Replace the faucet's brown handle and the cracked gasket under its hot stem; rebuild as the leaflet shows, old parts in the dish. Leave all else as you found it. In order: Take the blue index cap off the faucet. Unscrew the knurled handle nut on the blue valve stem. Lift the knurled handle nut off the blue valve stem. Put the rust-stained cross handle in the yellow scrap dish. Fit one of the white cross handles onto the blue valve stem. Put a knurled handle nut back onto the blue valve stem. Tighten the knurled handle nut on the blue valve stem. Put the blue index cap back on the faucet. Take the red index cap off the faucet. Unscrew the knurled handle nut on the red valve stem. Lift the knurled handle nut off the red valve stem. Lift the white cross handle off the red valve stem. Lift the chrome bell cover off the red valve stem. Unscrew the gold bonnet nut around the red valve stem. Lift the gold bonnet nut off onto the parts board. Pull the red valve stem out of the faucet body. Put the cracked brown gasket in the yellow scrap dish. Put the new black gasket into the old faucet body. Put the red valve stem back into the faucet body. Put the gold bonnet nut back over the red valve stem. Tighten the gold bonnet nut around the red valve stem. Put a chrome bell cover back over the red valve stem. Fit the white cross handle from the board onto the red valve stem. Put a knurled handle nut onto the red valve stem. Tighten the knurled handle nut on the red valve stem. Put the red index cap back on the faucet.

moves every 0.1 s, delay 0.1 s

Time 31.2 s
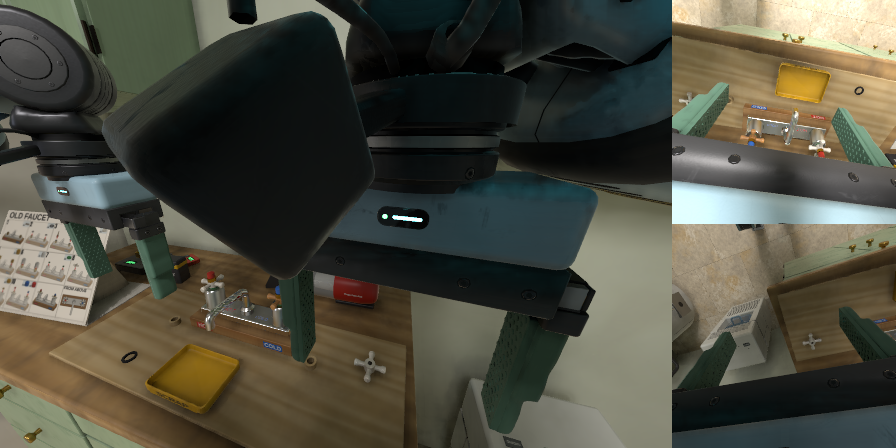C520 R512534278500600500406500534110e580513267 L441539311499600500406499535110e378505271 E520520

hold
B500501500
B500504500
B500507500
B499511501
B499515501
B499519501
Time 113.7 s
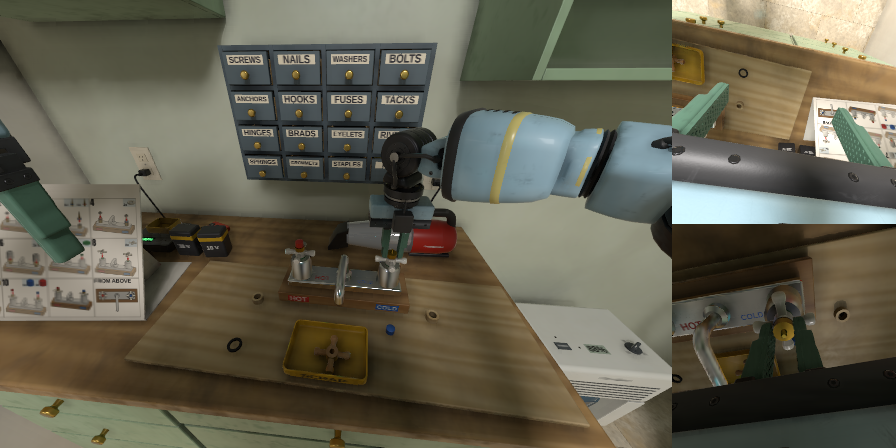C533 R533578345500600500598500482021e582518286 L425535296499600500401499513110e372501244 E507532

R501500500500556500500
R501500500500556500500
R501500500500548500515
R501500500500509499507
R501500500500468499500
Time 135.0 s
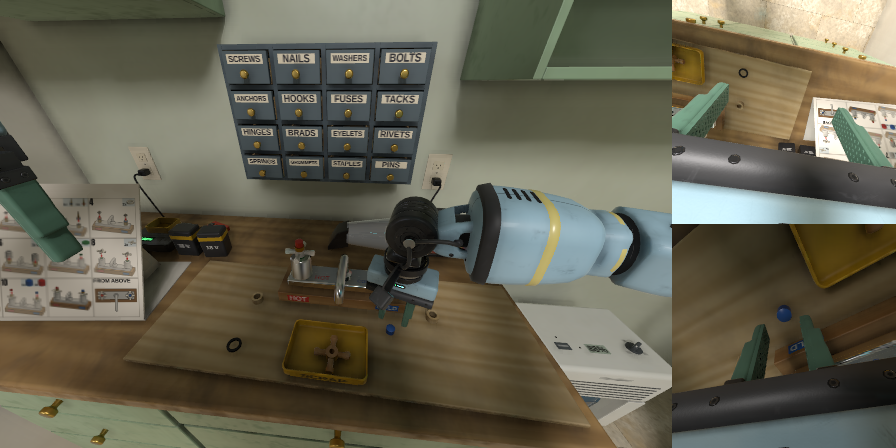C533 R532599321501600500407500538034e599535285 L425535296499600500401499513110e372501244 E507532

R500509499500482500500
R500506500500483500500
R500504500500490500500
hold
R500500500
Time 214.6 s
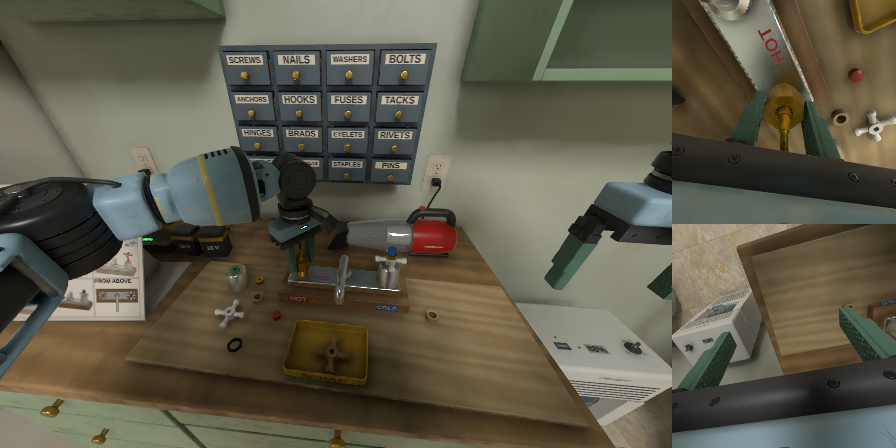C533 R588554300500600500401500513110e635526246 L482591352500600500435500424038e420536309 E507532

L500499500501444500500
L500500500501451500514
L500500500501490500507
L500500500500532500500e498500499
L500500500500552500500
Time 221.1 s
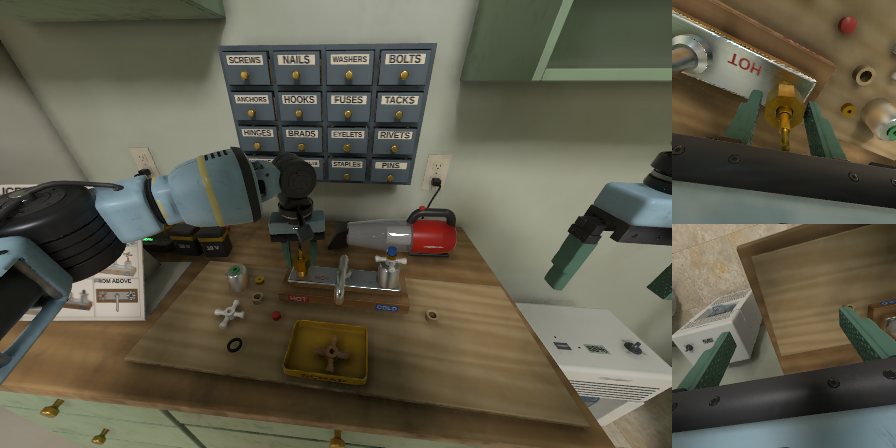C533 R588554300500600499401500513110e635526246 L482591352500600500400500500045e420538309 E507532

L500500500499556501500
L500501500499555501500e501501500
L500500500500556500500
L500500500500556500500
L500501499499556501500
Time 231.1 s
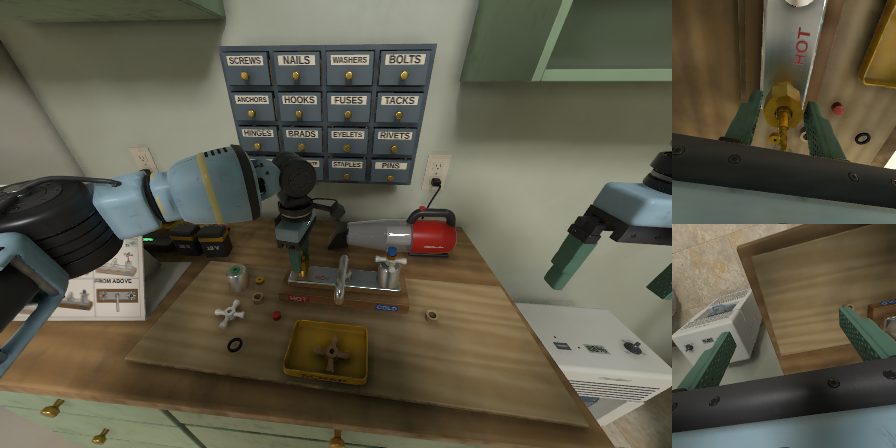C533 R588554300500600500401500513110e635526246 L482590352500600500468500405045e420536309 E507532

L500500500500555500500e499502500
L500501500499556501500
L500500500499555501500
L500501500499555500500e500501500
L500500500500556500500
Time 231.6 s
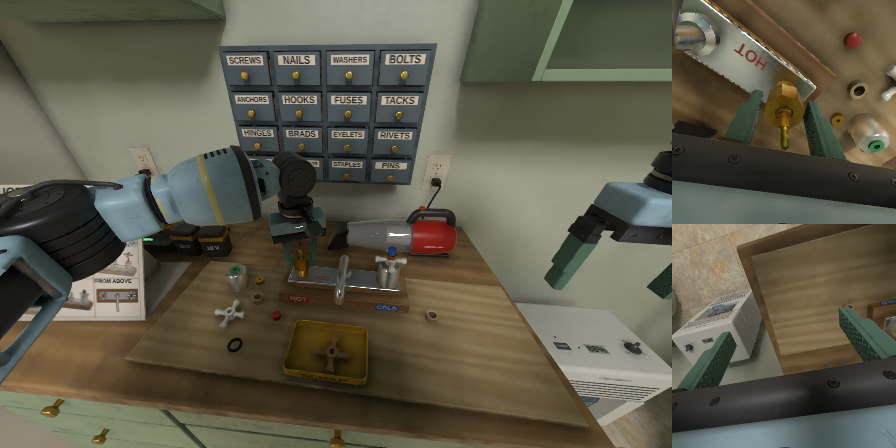C533 R588554300500600500401500513110e635526246 L482590352500600500402500480045e420538309 E507532

L500499500500556500500
L500500500500556501500
L500500501500556501500e500501500
L500501500499556500500
L500500500499555500500
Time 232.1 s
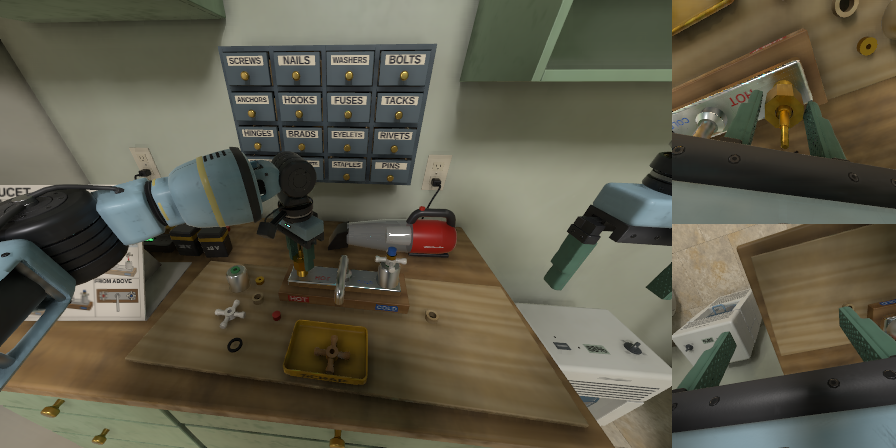C533 R588554300500600500401500513110e635526246 L482590353500600501434500575045e420539309 E507532

L500500500500555501500e500501500
L500500500500555501500
L500500500499555500500
L500500500499555500500e500501500
L500500500500555500500
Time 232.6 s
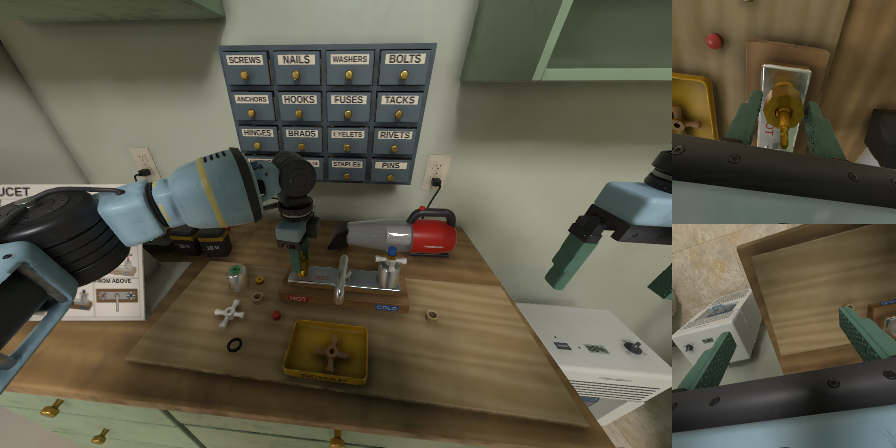C533 R588554300500600500401500513110e635526246 L482590352500600500531500595045e420541309 E507532

L500500500500555500500
L500500500500556500500e501501501
L500500500500556500500
L500500500500552500500
L500500500500532501500
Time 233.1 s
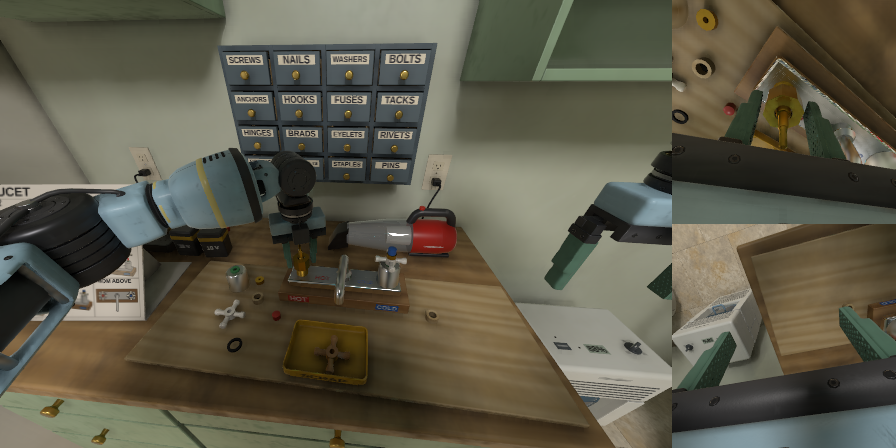C533 R588554300500600500401500513110e635526246 L482590352500600500598500521045e420541309 E507532

L500500500500511501500
L500500500500502500500
hold
hold
L500500500500478500460e501496500
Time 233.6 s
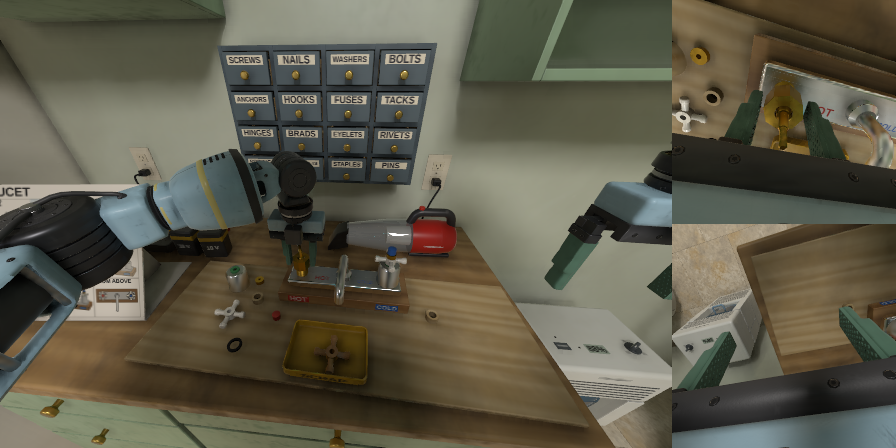C533 R588554300500600500401500513110e635526246 L482590352500600500600500492045e420542309 E507532

L500500500500456500460
L500499500500448500460
L500499500501448500500e500498500
L501499500501448500500
L501499500501448499500e499495499
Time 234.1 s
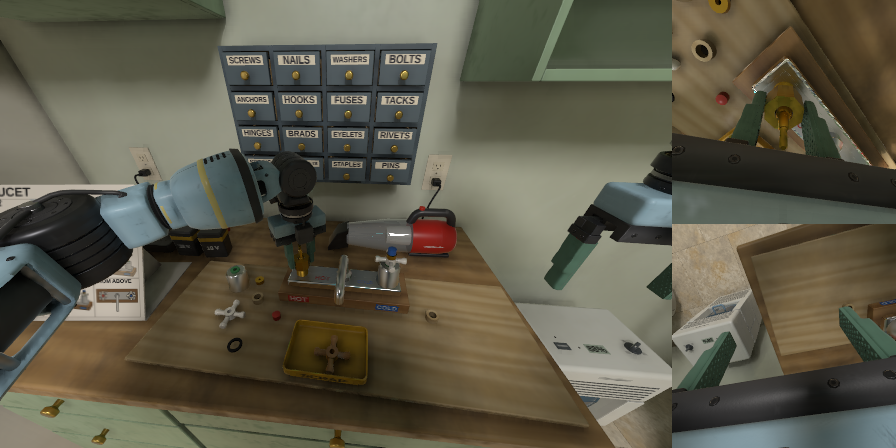C533 R588554300500600500401500513110e635526246 L482590352500600500581500559038e420541309 E507532

L501499500501449499500
L501499500501448499500
L501499500501448499500
L501499500501448500500e499497499
L501499500502448500500
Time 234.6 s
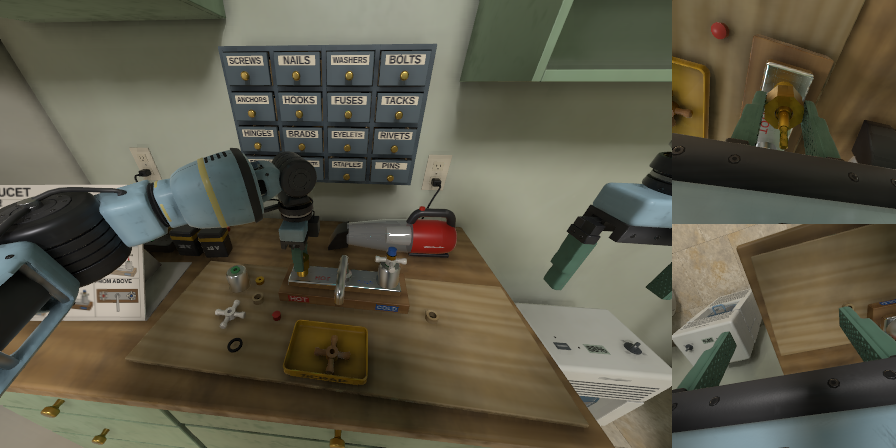C533 R588554300500600500401500513110e636526246 L482591352500600499497501600038e420541309 E507532

L501499500502448500500
L500499500502448500500e498495499
L500499500502448500500
L500499500502448500500
L500499501501448501500e500496499
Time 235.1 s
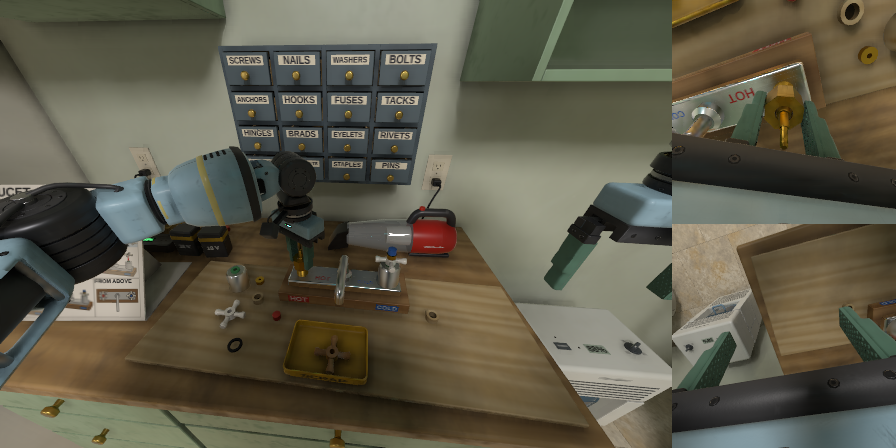C533 R588554300500600500401500513110e635526246 L482590352501600499415501553038e420539309 E507532

L500499501501448501500
L500499501501448501500
L500499500501448501500e500495499
L500500500501448500500
L500500500501448499500
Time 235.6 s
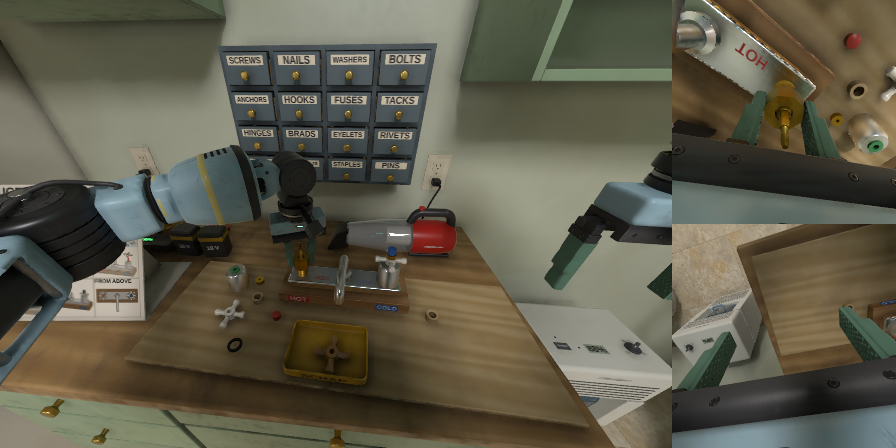C533 R588554300500600500401500513110e635526246 L482590352500600500408500460037e420537309 E507532

L500500500500452500500e500497499
L500499500500470500500
L500497500500489500500
hold
hold
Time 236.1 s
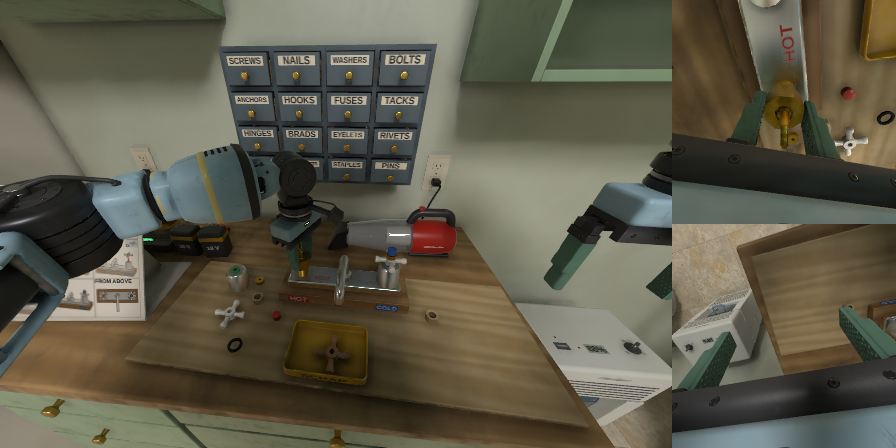C533 R588554300500600500401500513110e635526246 L482590352500600500452500412037e420536309 E507532

hold
L500490500
L500479500
L500469500
L500464500
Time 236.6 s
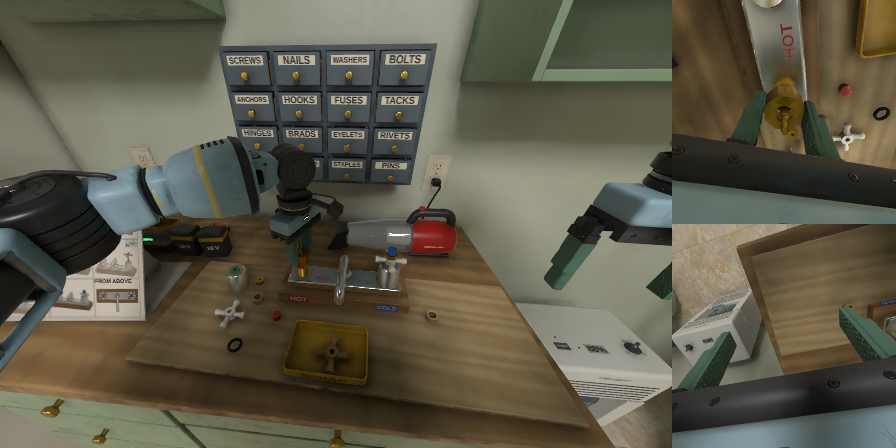C533 R588554300500600500401500513110e635526246 L482585353500600500452500412037e420534308 E507532

L501460500e505479496
L499459500500501500500
L492457502500507500500
L484458504500514500500
L471469508500517501500
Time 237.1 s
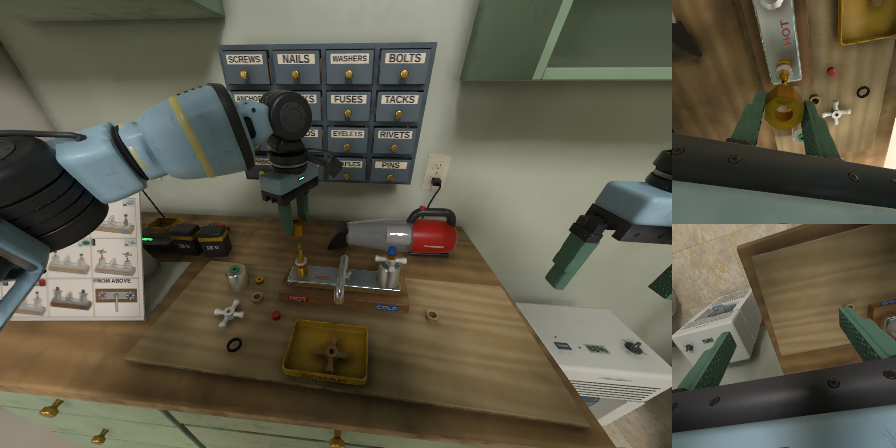C533 R588554300500600500401500513110e635526246 L481563353500600500448500415037e422524306 E507532

L460482511500517501500
L454496513499517500500e476500493
L454507514499518500500
L456516513500518500500
L459524512500517500500
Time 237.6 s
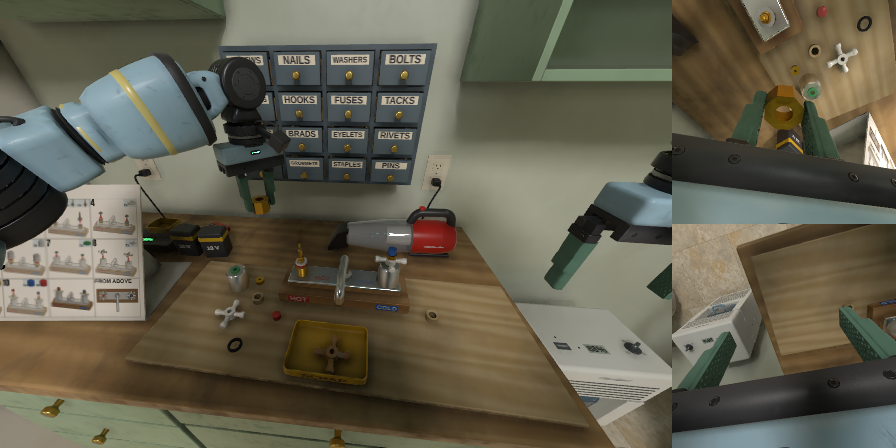C533 R588554300500600500401500513110e636526246 L461556359500600500423500436037e413523303 E507532

L463529511500517501500
L466534510500518501500
L470538508500518500500
L475541507500518500500e484519496
L480544506500518500500e487518496
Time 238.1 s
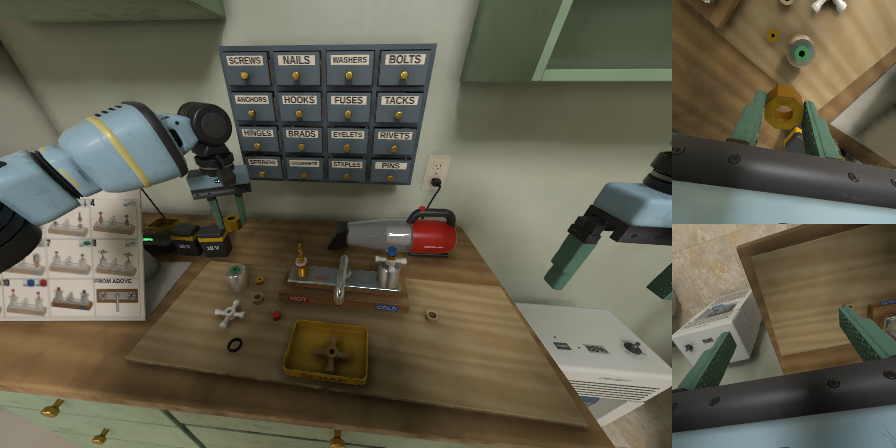C533 R588554300500600500401500513110e635526246 L441573365500600500406500465037e401533301 E507532

L484546505500517500500e489519496
L488545504500517500500e492519497
L492545502500517500500e495519499
L496537501500518500500
L499526501500517500500
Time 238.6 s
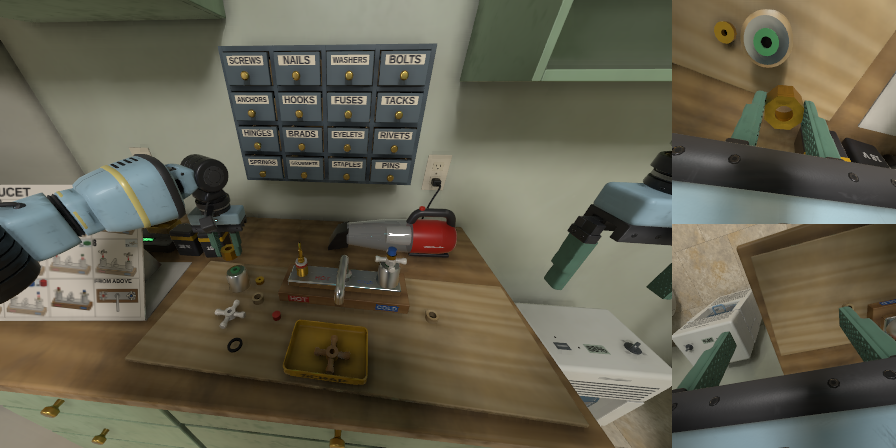C533 R588554300500600500401500513110e635526246 L433598367500600500400500497037e396543300 E507532

L500513500500510500500
L500504500
hold
hold
L500504499
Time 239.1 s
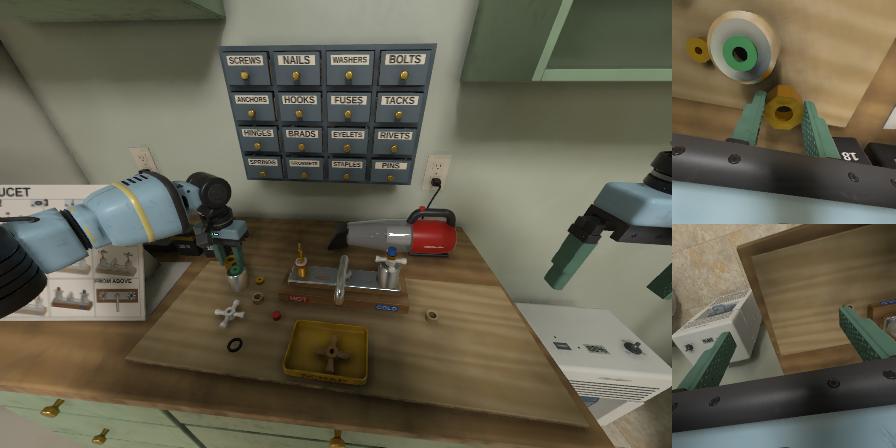C533 R588554300500600500401500513110e635526246 L432605367500600500401500513037e396547300 E507532

L500509499
L500509500
L500506500
L501503500
hold
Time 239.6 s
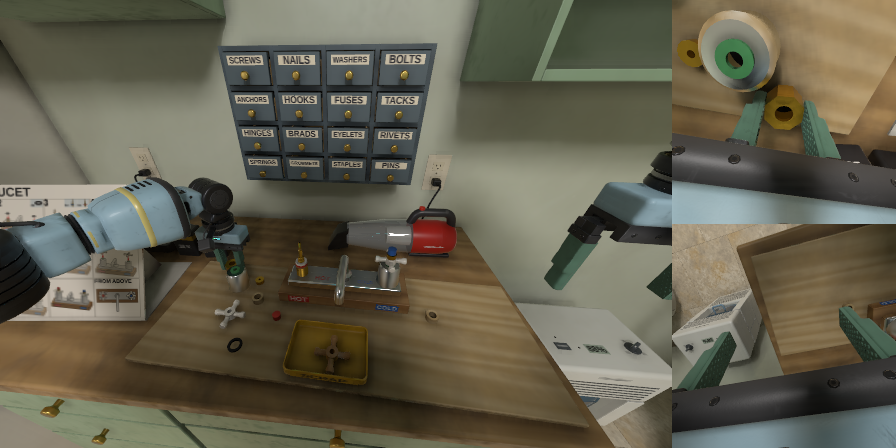C533 R588554300500600500401500513110e635526246 L432608367500600500401500513037e396548300 E507532

hold
L500500500500500500514
hold
hold
hold
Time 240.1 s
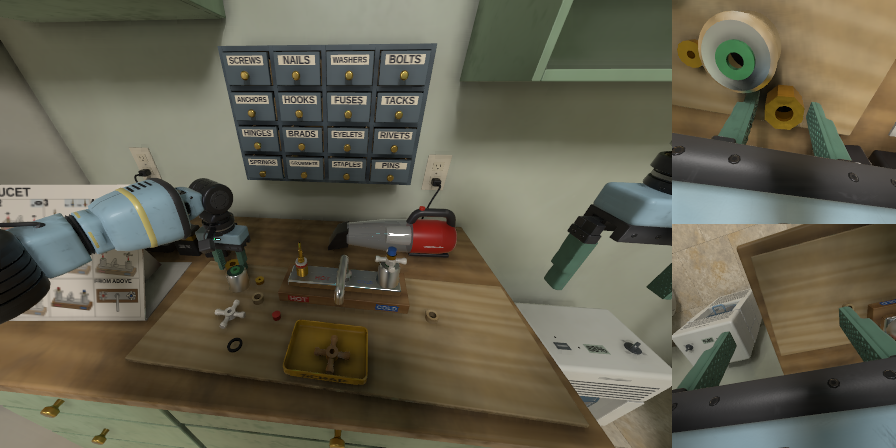C533 R588554300500600500401500513110e635526246 L432609367500600500401500513051e396548300 E507532

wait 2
L500481500
L500461500500500500473
L502450499e501477499
L505450498e505476501
L511449497e507476500
